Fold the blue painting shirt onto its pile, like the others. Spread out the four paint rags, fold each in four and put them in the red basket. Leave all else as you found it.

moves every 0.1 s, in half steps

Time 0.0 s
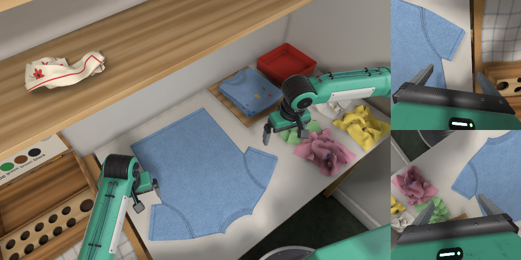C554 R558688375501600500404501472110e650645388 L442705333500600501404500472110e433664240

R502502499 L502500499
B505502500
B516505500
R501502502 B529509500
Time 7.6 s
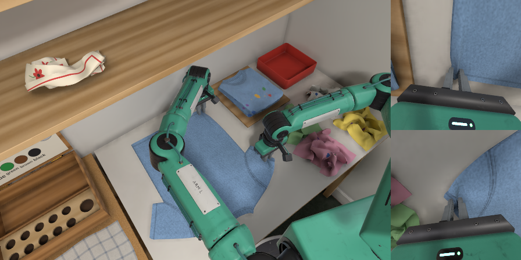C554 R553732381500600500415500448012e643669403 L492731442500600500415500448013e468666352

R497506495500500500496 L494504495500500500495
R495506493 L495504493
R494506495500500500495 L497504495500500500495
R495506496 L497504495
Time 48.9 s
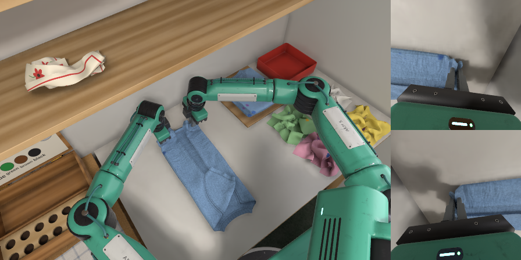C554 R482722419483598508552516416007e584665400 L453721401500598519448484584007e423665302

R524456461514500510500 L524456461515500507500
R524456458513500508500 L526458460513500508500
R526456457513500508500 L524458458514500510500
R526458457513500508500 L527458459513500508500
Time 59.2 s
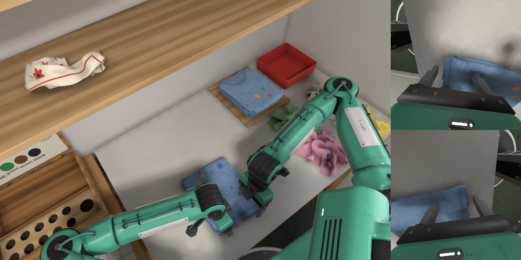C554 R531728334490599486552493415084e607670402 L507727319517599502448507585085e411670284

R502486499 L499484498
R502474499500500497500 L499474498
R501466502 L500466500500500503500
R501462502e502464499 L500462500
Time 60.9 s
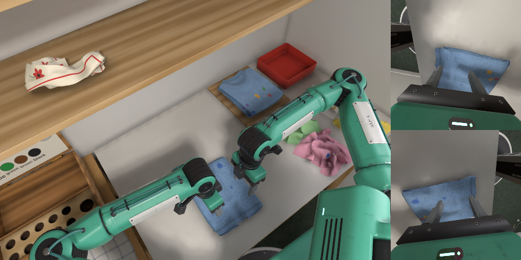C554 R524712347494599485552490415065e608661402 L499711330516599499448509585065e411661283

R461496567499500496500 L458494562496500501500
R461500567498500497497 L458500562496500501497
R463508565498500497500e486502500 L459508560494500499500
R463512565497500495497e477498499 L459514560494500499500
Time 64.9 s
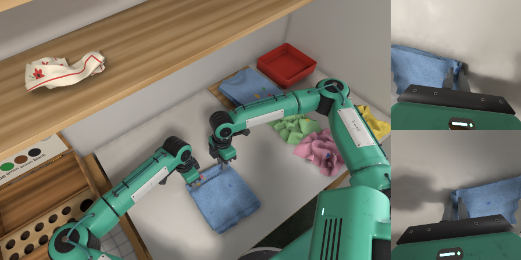C554 R510730372502598481551482416011e600671402 L483729355516598490448517584012e414671289

R500504497
hold
hold
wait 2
R502494499505500504500 L502496496502500503500
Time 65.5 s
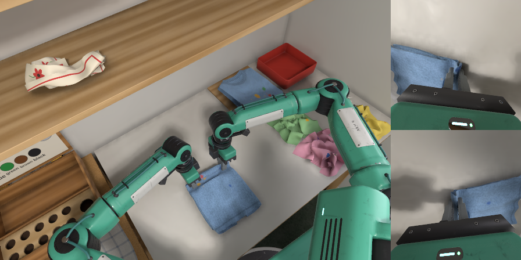C554 R510730372502598481551482416011e600671402 L483729355517598490448517584011e414671289

R502480499509500506500 L500484497506500505500
R502462499513500508500 L500466497513500508500
R500450500517498510500e507460500 L500450500518500512500
R498442501522500514500e512452499 L498440501522500514500e496452491
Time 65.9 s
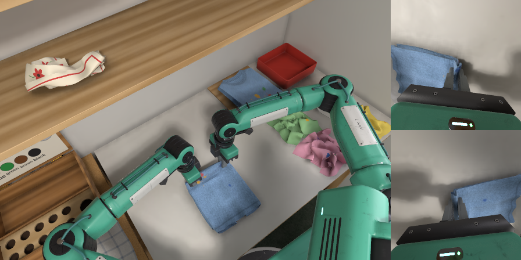C554 R509723372497599490552493415011e602666402 L483722355511599499448507585011e413667287

R500440503523500515500 L498440501522500514500e499448491
R498440504525500514500 L498440504525500514500e496456488
R498444504526500516500 L497442507526500516500e499464491
R498444504529500516500 L496444505527500518500e501458492
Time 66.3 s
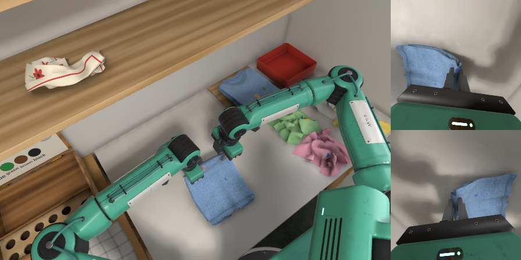C554 R509710373485599508551514415010e604657402 L482709356500599517448486584010e412657285

R498446504528500515500 L496446505527500518500
R496446505526500516500 L496446505527500518500
R496448505527500518500 L496448505527500518500
R497450507527500518500 L496448505527500518500
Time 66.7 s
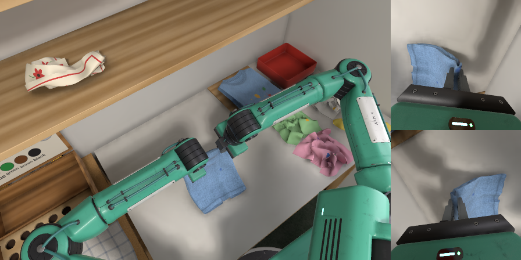C554 R508700374475594524549534420010e606650401 L481699357490594534451466580010e412649283

R497450507529500516500 L496448508527500518500
R494450509529500516500 L494450509527500518500
R492452513526500516500 L494452512526500516500
R492454516526500516500 L490452514526500516500
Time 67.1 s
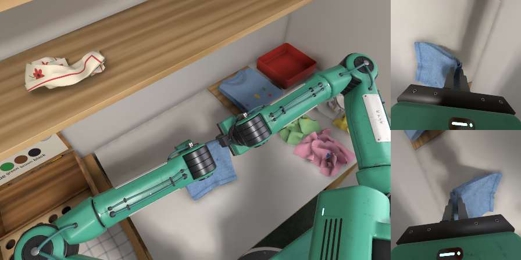C554 R507687377463582544543557430010e607644400 L480686359478582553457443570010e413644282

R492452516529500516500e504472492 L490452517527500518500
R490452517529500516500e504472492 L488452518527500518500
R487450516527500518500e503478493 L488450518529500516500
R487450519527500518500e504482495 L488450518529500516500
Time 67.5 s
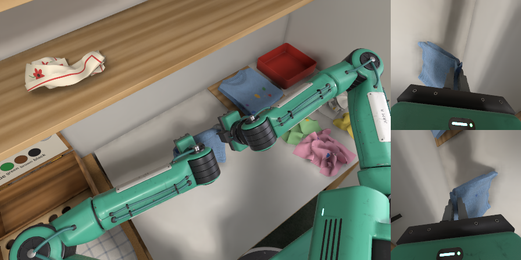C554 R504677381454566559535575443010e608639398 L477676363469566568465425557010e414639280

R488450521527500518500 L487450519527500518500
R489452522526500516500 L486452522524500517500e504480495
R488454521524500513500 L486454522523500515500e503482493
R488464518520500511500 L488462518520500511500
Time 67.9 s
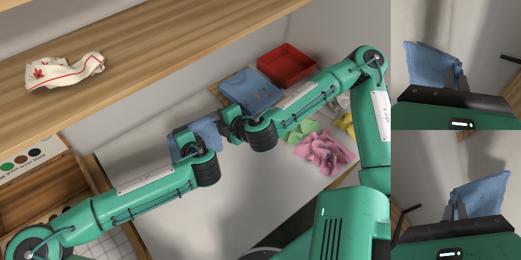C554 R502667385448551569527586457010e609636397 L475666368463551578474414544010e415636279

R492476513514500510500 L491474511513500508500
R497488507 L496488505508500504500
R500496500
hold
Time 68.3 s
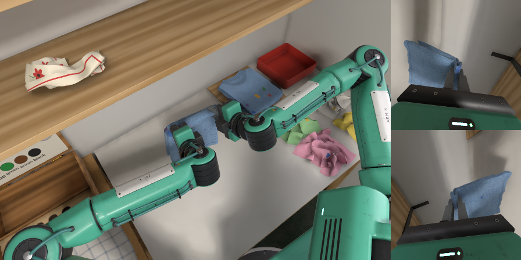C554 R500663388445542572522591464010e609636397 L473662370461542582478409536010e415635279

hold
hold
hold
hold
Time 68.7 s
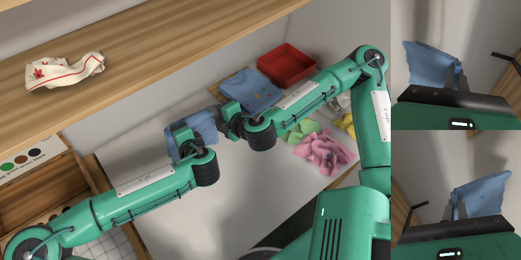C554 R500663388445542572522590464010e609636397 L473662370461542582478409536010e415635279

hold
hold
hold
hold
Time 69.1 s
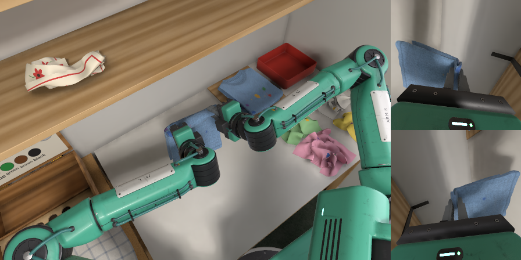C554 R500663388445542572522590464010e609636397 L473662370461542582478409536010e415635279

hold
hold
hold
hold
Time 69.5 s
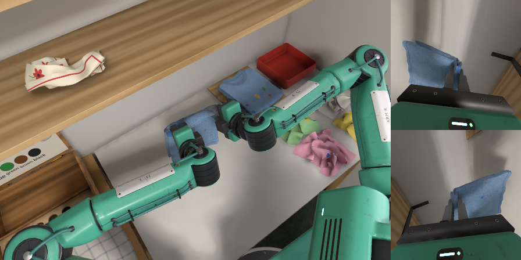C554 R500663388445542572522590464010e609636397 L473662370461542582478409536010e415635279

hold
hold
hold
hold
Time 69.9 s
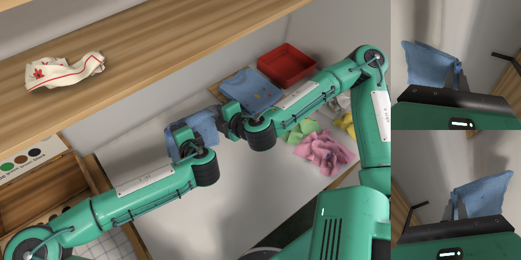C554 R500663388445542572522590464010e609636397 L473662370461542582478409536010e415635279

hold
hold
hold
hold
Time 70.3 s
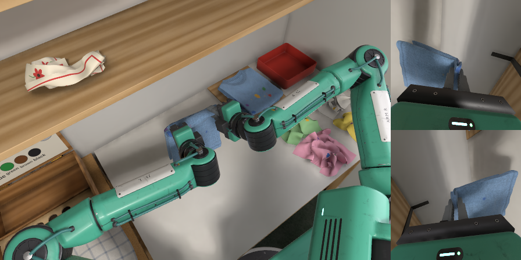C554 R500663388445542572522590464010e609636397 L473662370461542582478409536010e415635279

hold
hold
hold
hold
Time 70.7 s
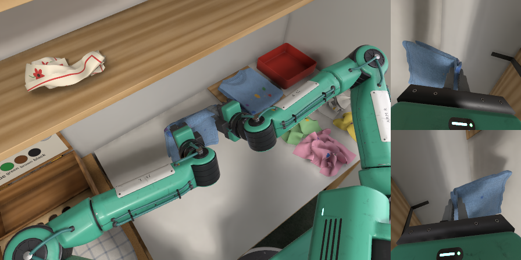C554 R500663388445542572522590464010e609636397 L473662370461542582478409536010e415635279

hold
hold
hold
hold
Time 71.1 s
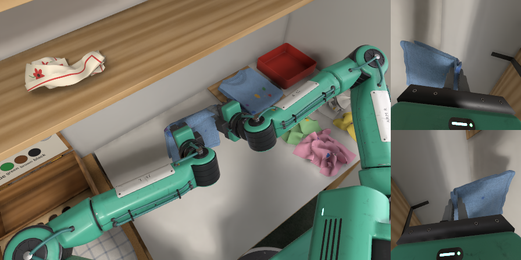C554 R500663388445542572522590464010e609636397 L473662370461542582478409536010e415635279

B501499492
B502497476
L503500500 B504496458
B505494445
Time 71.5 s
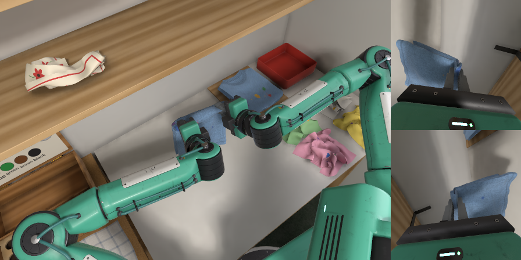C554 R509663392450542576520590462010e618636395 L481662377466542584480409537010e417635289

B506493439
B505494442
L500500497501500502500 B504495450
B503496466
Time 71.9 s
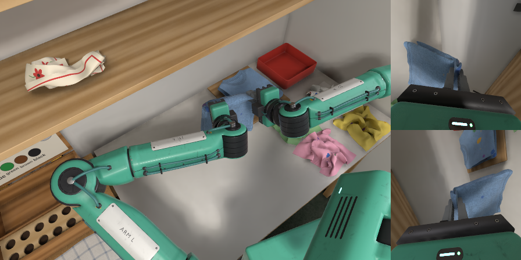C554 R534663403463542583513590459010e642636386 L504662392480542588487409540010e426635317

B502498485
hold
hold
hold
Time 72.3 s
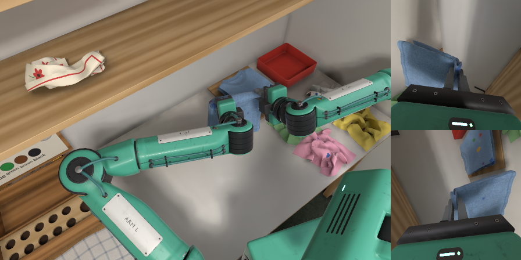C554 R538663404466542584512590459010e646636385 L508662394483542589488409540010e428635321

hold
hold
hold
hold
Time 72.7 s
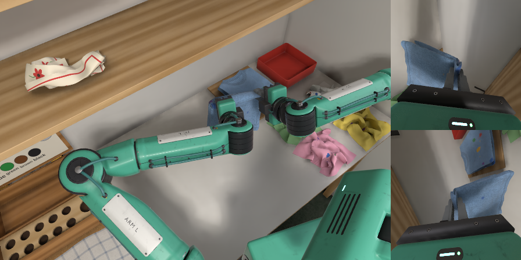C554 R538663404466542584512590459010e646636385 L508662394483542589488409540010e428635321

R502500499 L502500499
R505500507 L506500505
R510500517503498500500 L512502514501498502500
R516502530503496500500 L517502524503496500500
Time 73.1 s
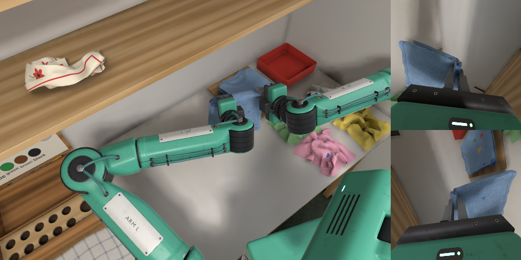C554 R539662405466542584512591459010e648637385 L508661395482542589488409540010e429635322

R522502538504494502500 L523500533504494502500
R522502545504494502500 L525500539504494502500
R523500550504494502500 L526502543504494502500
R521500551504492502500 L521502544504492502500
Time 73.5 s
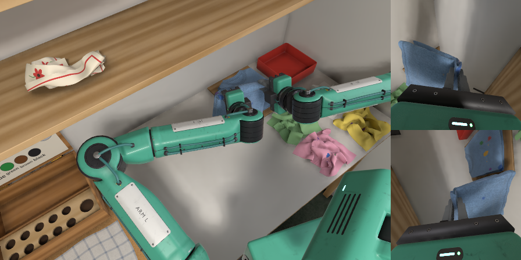C554 R543663415462540583513591462010e657641383 L513662403478540589487408538010e437635330

R520500549504492502500 L521500544504492502500
R519500551504494502500e534514489 L521500544506494501500e538496527
R516500550504494502500e526510489 L518500543506494501500
R514500551504494502500 L516500543504494502500
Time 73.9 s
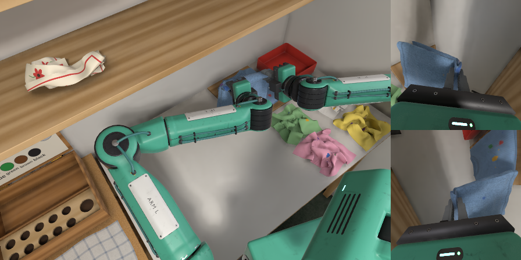C554 R547663428457538582514593465010e665645380 L518662414473537589486407534010e445635336

R511500551504494502500 L514502544503494500500
R511500551506492501500 L514502544503494500500
R509500550506492501500 L511502544504494502500
R509500550504494502500 L510500542504494502500
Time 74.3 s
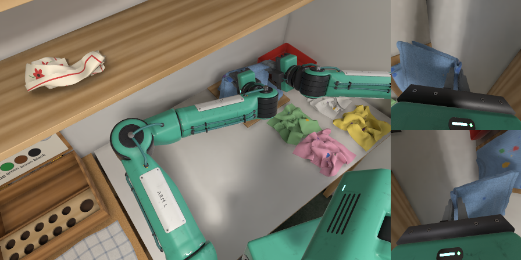C554 R550663438453535581515593468010e669649379 L521662423469536588485407533010e453636341

R506500550504494502500 L508500543504494502500
R503500549504494502500 L507500544504494502500
R501500550504496502500e495500503 L504502544506494501500e532502517
R501500550504496502500 L504502544506494501500
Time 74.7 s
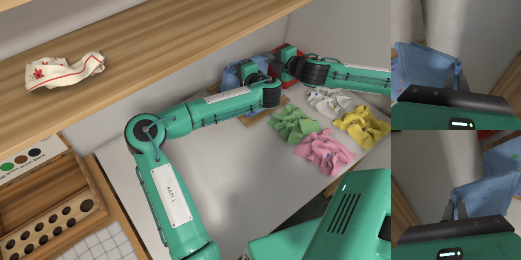C554 R551663451448533579515594471010e669650379 L523662435463533587485406529010e460637346

R499500550504496502500 L502500545504496502500
R500502552504496502500 L501502546503496500500
R498502553504494502500 L499502547503496500500
R495502552 L499502547504496502500
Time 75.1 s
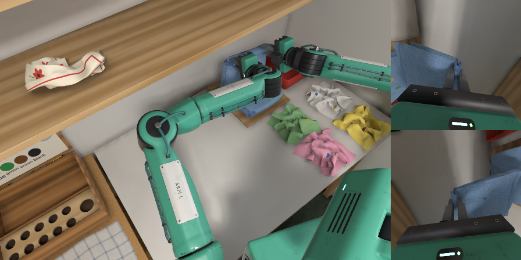C554 R551664462445531578515595473010e667651381 L524663445460531586484405527010e467639349

R495500552504496502500 L496500547504494502500
R494500553504494502500 L495502548504494502500
R492502555504494502500 L493502549504496502500e536510513
R489502554504496502500 L493502549504496502500e538508512
